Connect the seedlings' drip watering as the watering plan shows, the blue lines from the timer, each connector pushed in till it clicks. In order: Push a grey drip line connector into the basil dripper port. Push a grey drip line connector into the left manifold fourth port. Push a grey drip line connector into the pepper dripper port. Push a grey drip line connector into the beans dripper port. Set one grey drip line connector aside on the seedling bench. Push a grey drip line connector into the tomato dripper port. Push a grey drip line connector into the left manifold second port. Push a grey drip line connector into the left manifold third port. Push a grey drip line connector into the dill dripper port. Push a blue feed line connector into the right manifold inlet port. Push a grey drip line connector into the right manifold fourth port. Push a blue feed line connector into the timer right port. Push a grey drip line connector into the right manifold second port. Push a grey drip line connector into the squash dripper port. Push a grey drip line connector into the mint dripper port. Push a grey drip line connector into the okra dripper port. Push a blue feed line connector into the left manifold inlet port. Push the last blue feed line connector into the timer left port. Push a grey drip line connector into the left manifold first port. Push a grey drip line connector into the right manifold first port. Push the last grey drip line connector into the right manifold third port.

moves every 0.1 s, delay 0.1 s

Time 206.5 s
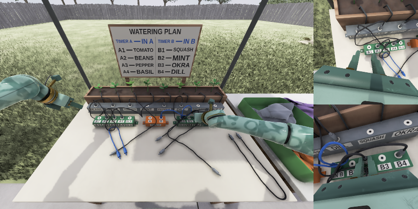C543 R564628360500572570600500500013e617564277 L397596352517587547594500465033e368549256 E500543

R500506499
R500511499
R500514499e497503502
R500516499
R500513499
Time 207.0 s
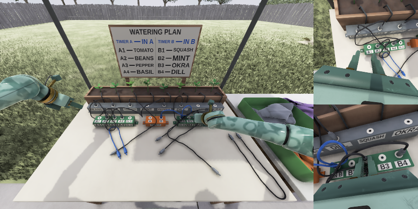C543 R565629361500571571600500500013e617565278 L397596352517587547594500465033e368549257 E500543

R500512498
R500508499
R500504499
R499502499
R499500499
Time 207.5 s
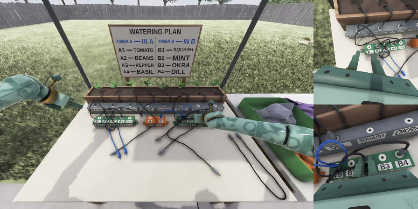C543 R565629361500571570600500500013e617564277 L397596352517587547594500465033e368549256 E500543

R499499498
hold
hold
hold
R499499498499500500521
hold
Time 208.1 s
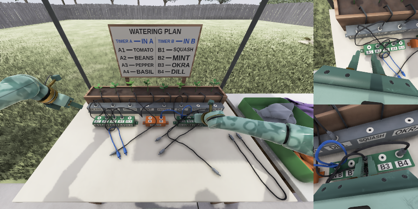C543 R564629360500572569600500500013e617564277 L397596352517587547594500465033e368549256 E500543

R500499499
hold
R500498498
R500493494
R499487487
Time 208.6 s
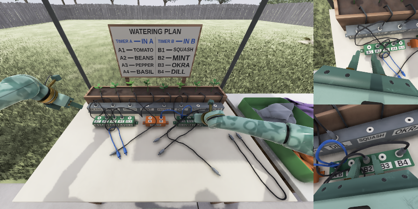C543 R564629360500573569600500500034e617564277 L397596352517587547594500465033e368549256 E500543

R498480480499501500500
R493476472495504501500
R485473464489508501500e502485504
R476477461483511502500e492485516
R470484463479514503500e481487526
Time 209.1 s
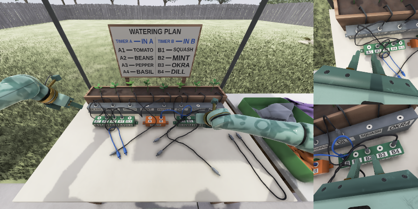C543 R561619348503577563600501495034e620559275 L397596352517587547594500465033e368549256 E500543

R467491466476516504500
R466495470475516505500
R466498472476515506500
R465500473476515508500
R465502475476515510500
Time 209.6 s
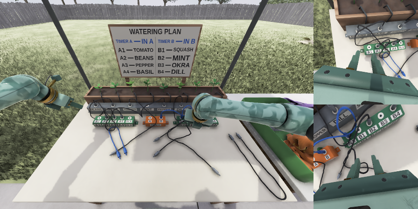C543 R545614331508596527595501469034e609554289 L397596352517587547594500465033e368549256 E500543

R464503478477515511500
R464505479478515512500
R465506480479514513500
R466508481480514515500
R465510482480514516500
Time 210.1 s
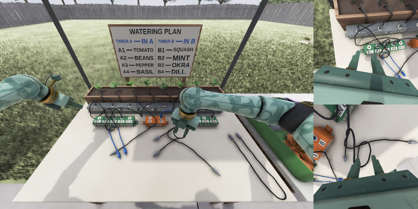C543 R527616319491599486583500445034e598555295 L397596352517587547594500465033e368549256 E500543

R467513483481513516500
R469515485483511517500
R474517488485510516500
R480519491487508514500
R486519493490505511500
